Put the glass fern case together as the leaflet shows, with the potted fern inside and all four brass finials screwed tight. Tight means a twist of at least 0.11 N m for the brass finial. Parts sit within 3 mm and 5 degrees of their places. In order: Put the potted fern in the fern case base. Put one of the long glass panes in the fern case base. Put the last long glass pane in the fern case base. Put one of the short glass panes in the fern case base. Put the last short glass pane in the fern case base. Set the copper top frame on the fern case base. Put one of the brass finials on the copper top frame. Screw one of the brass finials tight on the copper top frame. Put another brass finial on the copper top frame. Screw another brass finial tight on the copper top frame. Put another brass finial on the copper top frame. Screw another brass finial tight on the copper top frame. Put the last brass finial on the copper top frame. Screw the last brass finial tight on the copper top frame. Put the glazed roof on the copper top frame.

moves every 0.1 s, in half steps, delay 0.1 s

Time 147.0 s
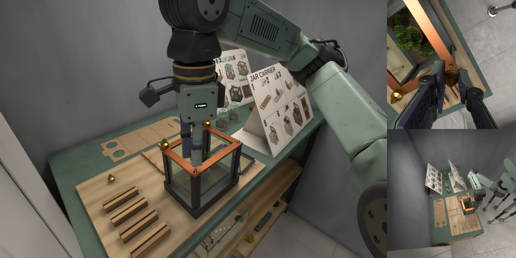C532 R496558319500600500521500402017e569527364

R500524500500480500500
R500528498500482500500e497518505
R500526498
R500520500500496500500
R500516500
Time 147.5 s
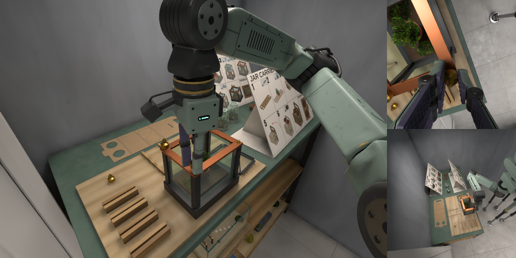C532 R496564319500600500535500406017e568532366

R500516500
hold
hold
R500506500
R500496500
R500484500
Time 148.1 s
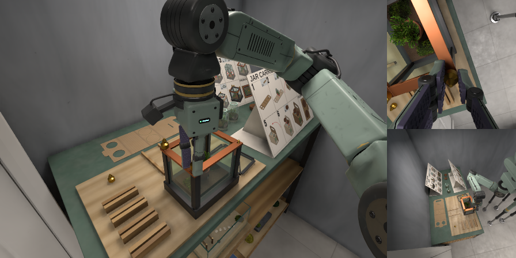C532 R496564319500600500535500406017e568533366

R500472500
R500470500e499478494
R500476500
R500486500
R500494500
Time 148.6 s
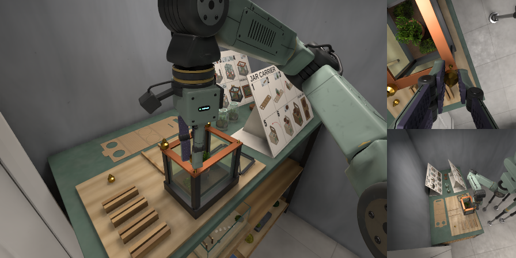C532 R496559319500600500535500406017e567529365

hold
hold
R498510500
R498520500
R498526500
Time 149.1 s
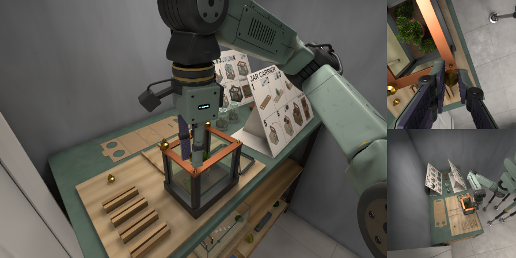C532 R496560319500600500535500406017e567530365

R500528502
R500524502
R500518500
R500514498e504500499
R500516500
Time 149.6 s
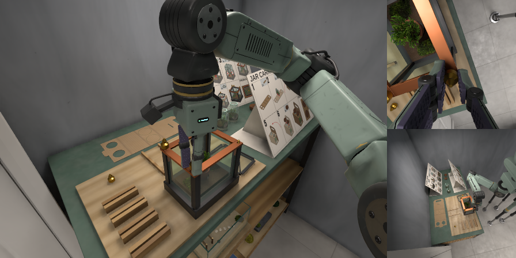C532 R496564319500600500535500406017e567533366

R500518500
hold
hold
R500508500
R500498498
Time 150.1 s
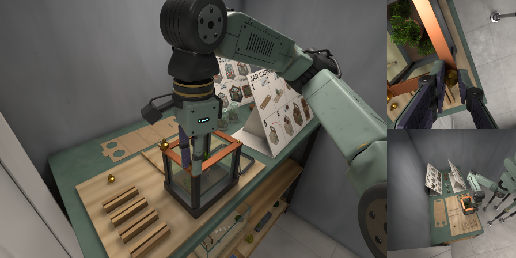C532 R496564319499600500535500406017e568532366

R500484498
R500472500
R500470500
R500476500
R500486500
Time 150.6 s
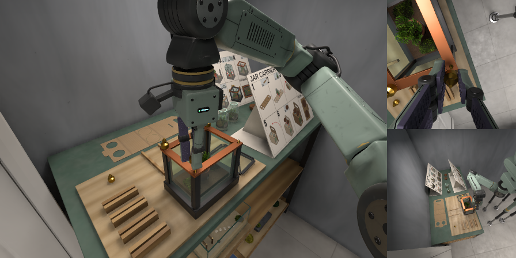C532 R496559319500600500535500406017e567530365

hold
hold
R502508500e506496499
R504516499
R504524499
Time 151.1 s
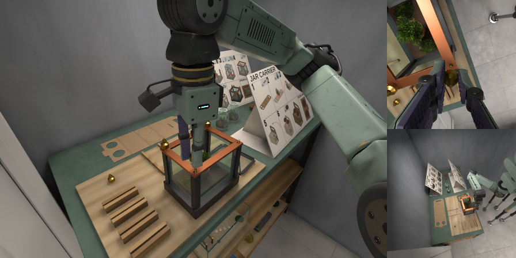C532 R496559319500600500535500406017e567530365

R502528500
R500526502
R500520500
R502514500
R500512500
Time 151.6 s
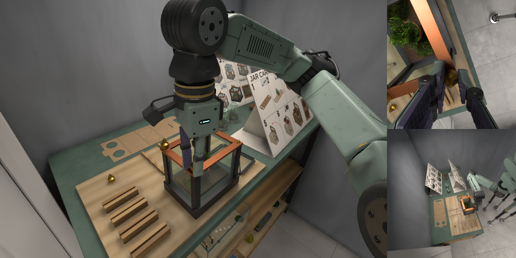C532 R496565319500600500535500406017e568533366

hold
hold
R500506500500520500500e509486496
R500506498500544500500
R500504498500576500500e522458488
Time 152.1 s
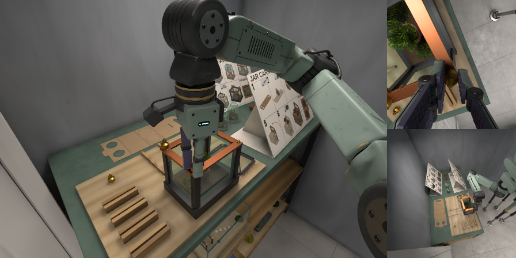C532 R496565319499600500526500404017e569533366

R500504500500600500500e529444480
R500504500500612498500e530436476
R500504500500614500500
R500504500500618500500e513468485
R500504500500616500500e502496498
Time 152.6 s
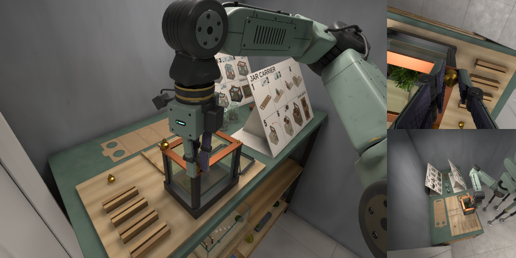C532 R496565319499600500439500420017e575519361

R500504500500616500500e502496498
R500504500500616500500e503492495
R500504500498616500500e500502500
R500504500498618500500e498506502
R500504500500614500500e498502502
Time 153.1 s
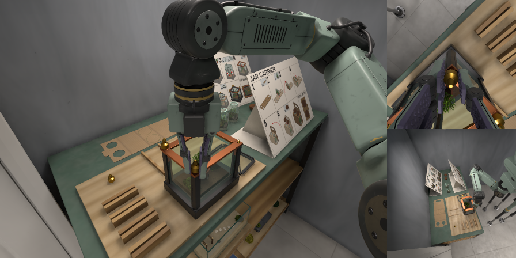C532 R496565320500600500401500511017e576518360

R500504500500616500500e500500500
R500504500500614500500e498506502
R500504500500618500500e504498499
R500504500500618500500e506494497
R500504500500618500500e502500500
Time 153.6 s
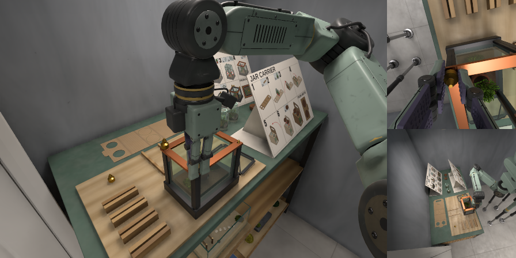C532 R496565320500600500459500591017e576518360

R500504500500616500500e501508504
R500504500500616500500e503504504
R500504500500616500500e502500502
R500504500500616500500e501506504
R500504500500614500500e499508504
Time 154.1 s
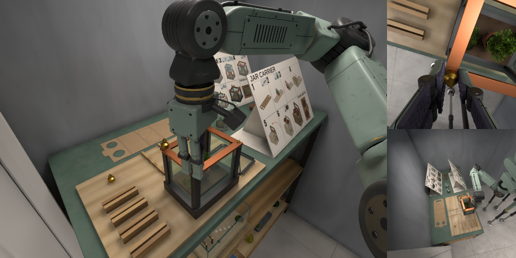C532 R497566320500600500558500581017e576518360

R500506500500618500500e502504502
R500506500500616500500e504500499
R500506500500614500500e504498499
R500506498500616500500e507488495
R500506498500612500500e504494497
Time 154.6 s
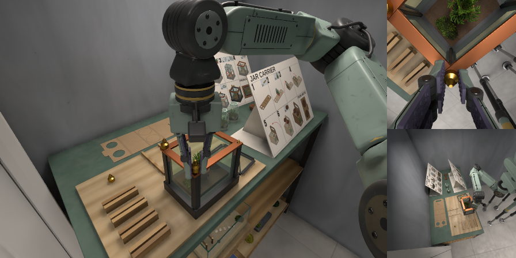C532 R497566320500600500598500481017e576517360

R500506500500588500500e504496497
R500506500500562500500
R500506500500534500500
R500506500500512500500
hold
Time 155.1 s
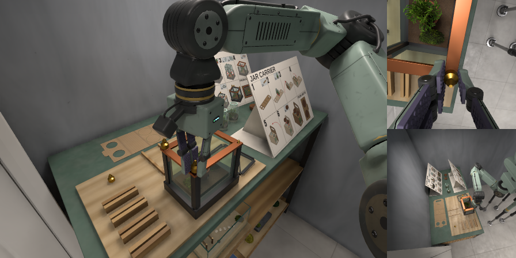C532 R497566319500600500578500437017e577515359

hold
R500506500500500500510
R500506500500500500509
hold
R500502500
hold
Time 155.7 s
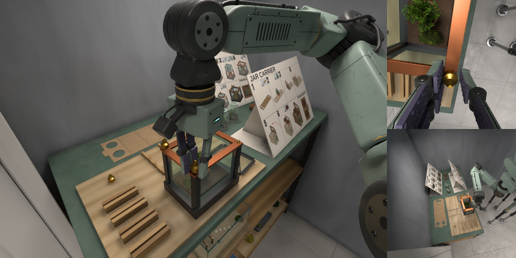C532 R497566319500600500578500437025e578515358

hold
R500504500500490500500
R500504500500470500500
R498504500500440500500
R498504500500410500500
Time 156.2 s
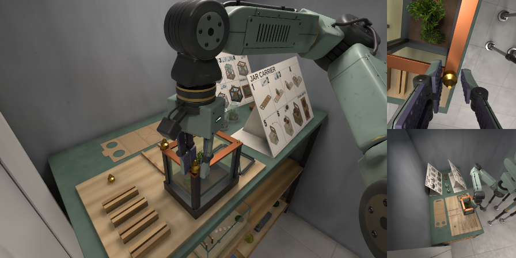C532 R497566319500600500589500455026e576518360

R498504500500390500500
R500504500500384498500e482534514
R498504502500382498500e494508503
R499504504500384500500e498508502
R498504500498384500500e500506502
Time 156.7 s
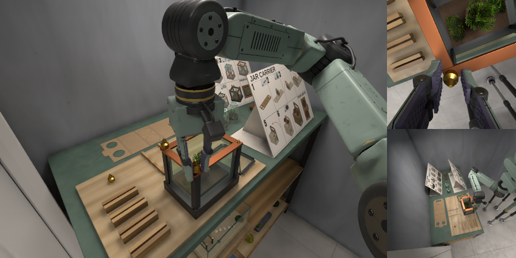C532 R497566319500600500590500543026e572526364

R498504502500382500500e502496498
R496504503500384500500e498500500
R496504501500386500500e496506503
R496504501500384500500e500500500
R498504500500384500500e502500500
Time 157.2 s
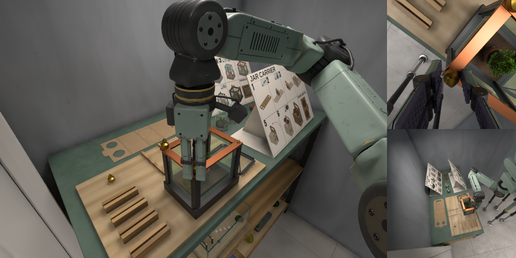C532 R497566320500600500496500600026e572526364

R498504500498384500500e500506502
R498504498498382500500e502502502
R498504498500382500500e502498500
R500504498500382500500e498506502
R500504498500382500500e498504500
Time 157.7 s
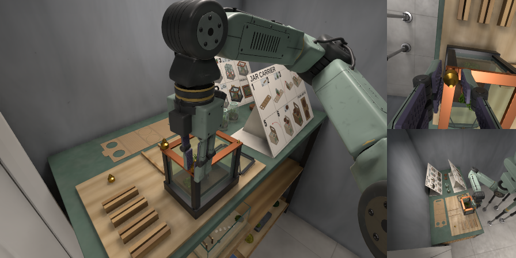C532 R496566320500600501411500546026e572526364

R500504498500384498500e502496500
R498504502500382500500e498504500
R498504502498382500500e498508502
R500504500500396500500e493516505
R500504502500422500500e500502500
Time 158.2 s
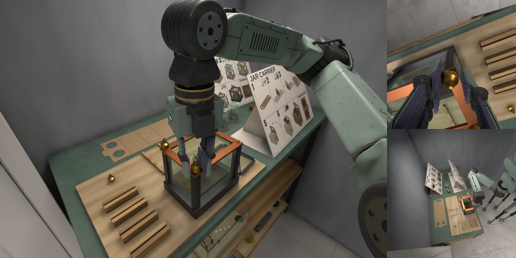C532 R496566319500600500410500456026e572527364

R498504502500452500474e507490497
R498504502500480500500
hold
hold
hold
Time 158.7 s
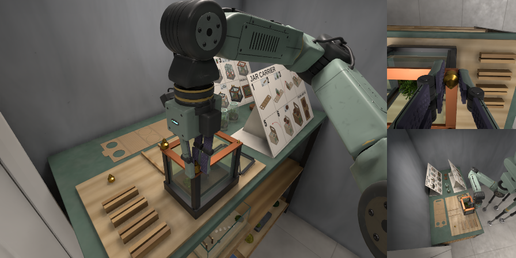C532 R496566319501600501427501431018e572526364

hold
hold
hold
R500502500498512502500
R500502500498532502500
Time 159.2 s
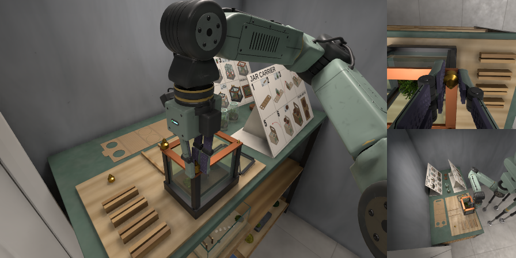C532 R496566319501600501427501432017e572526364

R500502500500564500500e520464486
R500502500500596500500
R500502500500612500500e517466484
R500502502500618500500e504496497
R500502502500620500500e500504502
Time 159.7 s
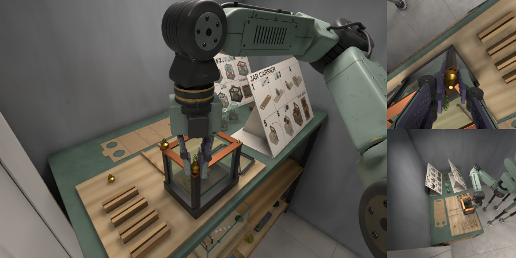C532 R496566319500600500400500509017e576518360

R500502500500620500500e504496499
R500504500500624500500e504496499
R500504500500622500500e501508504
R502504500500624500500e501508504
R502504500500620500500e504498499
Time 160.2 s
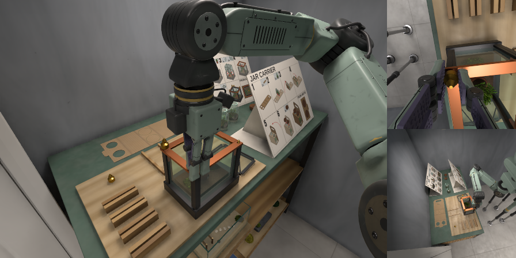C532 R496566320500600500451500587017e576518360

R502504500500620500500e504498499
R502504500500620500500e501508504
R502504500500622500500e500504502
R502504500498620500500e504496497
R502504498498622500500e504498499
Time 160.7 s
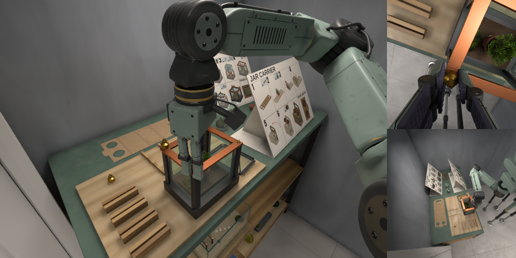C532 R496566320500600500554500584017e576518360

R502504498500622500500e499510504
R502504498500620500500e499508504
R500504498498620500500e504496497
R500504498498622500500e504496497
R500504498500622500500
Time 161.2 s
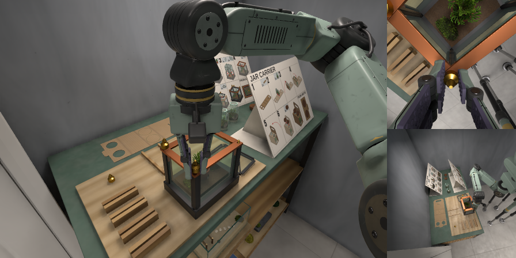C532 R497566320500600500598500481017e576517360

R500504498500606500500e510476488
R500504498500580500500e502496498
R500504498500550500500
R500504498500524500500
hold
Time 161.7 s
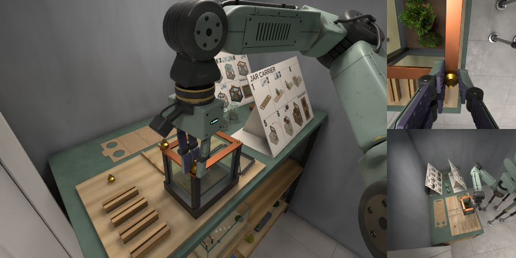C532 R497566320500600500569500428017e578514358

hold
R500504500500500500510
R500504498500500500509
hold
R498504500
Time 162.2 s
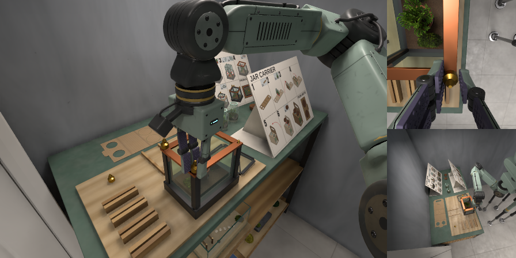C532 R497566319500600500568500427023e578514358

R498504502500496500500
R498504500500478500500
R498504500500454500500
R498504500500422498500
R500504498500396498500
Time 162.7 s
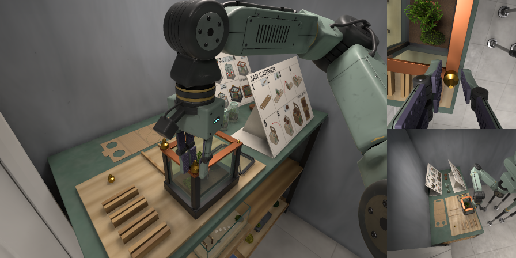C532 R497566320500600501587501451026e576519361

R500506498498382498500e476554523
R500506500500378498500e486530513
R500506500500378500500e497510505
R500506500500380500500e500502500
R498506502500380500500e498508502
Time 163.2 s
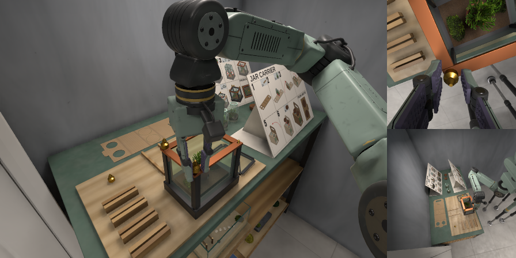C532 R497566319500600500590500544026e572526364

R496506503500380500500e496508503
R496506503500378500500e500502502
R498506502500378500500e502504502
R496506501498378500500e501510504
R496504501498380500500e500506502
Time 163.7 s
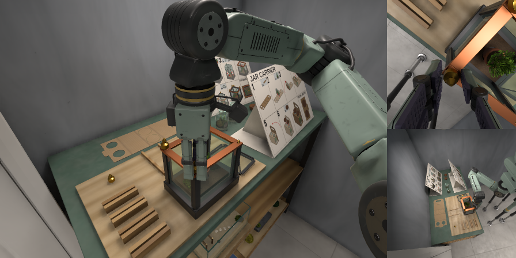C532 R497566320501600501503499600026e572526364

R496506501498380500500e502502502
R498506498500380500500e498506502
R498506498500380500500e500504502
R498506498498380500500e500502500
R500504498498378498500e504498499
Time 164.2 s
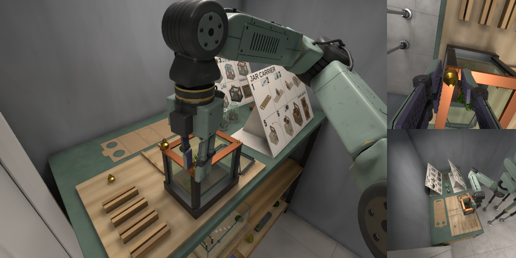C532 R496566320500600501414499551026e572527364

R500506500500378498500e500504502
R498506502500378500500e502500500
R500506498498384500500e502500500
R500506500500408500500e504500499
R498506502500436500474
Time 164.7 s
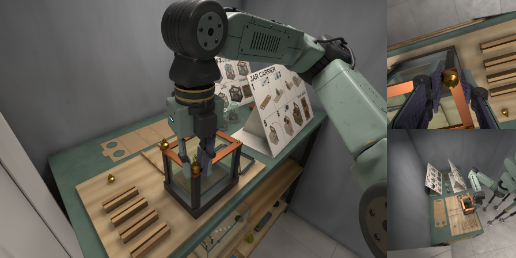C532 R497566319500600500414500449026e572526364

R498506502500466500500e497512505
hold
R498504500498498502500
hold
hold
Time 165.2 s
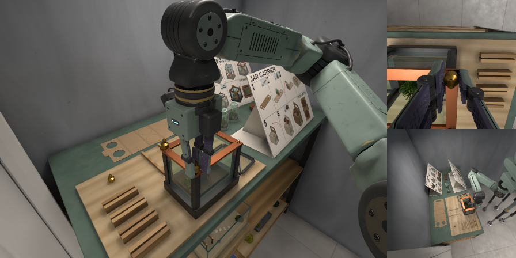C532 R497566319500600500427500432018e572527364

R498504500500504500500
R498504500500522500500
R498504500500546500500e515476491
R498504502500580500500
R498504502500608500500
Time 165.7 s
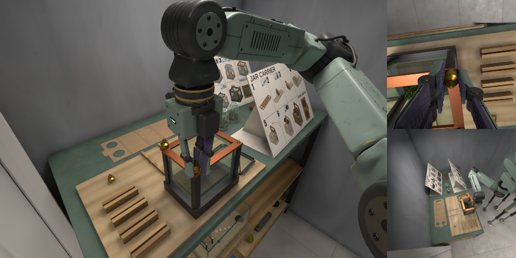C532 R496566319500600500410500457017e574522362

R500504502500620500500e517466484
R500504502500622500500e507490495
R500504502500624500500e502498500
R500506502500622500500e500502500
R500506502500624500500e502500500
